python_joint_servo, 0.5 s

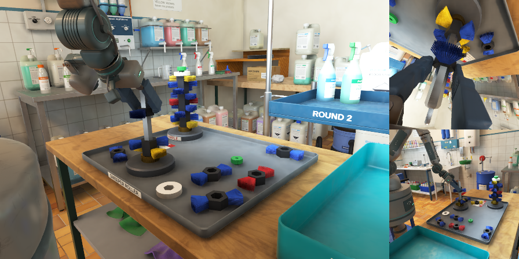R joints -15 35 132 11 -30 -4, 576 124 176, 68 9 -73, -13 99 0, 45. Torso joints 275. Camera 15 -298 303, 87 41 -28, 41 -91 -4
arm.servo_j([-0.267, 0.603, 2.301, 0.193, -0.521, -0.068])
arm.gripper.move(0.045)
torso.move(0.275)

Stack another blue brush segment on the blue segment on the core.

arm.servo_j([-0.266, 0.782, 2.261, 0.155, -0.656, -0.023])
arm.gripper.move(0.035)
